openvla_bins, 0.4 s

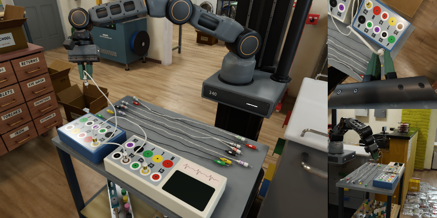R -274 -116 781, 4 99 12, -100 5 -7, 11. Base. Camera 1372, 1 -85 -53

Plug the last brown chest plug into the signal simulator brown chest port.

109 139 109 120 176 159 20 128 128 128
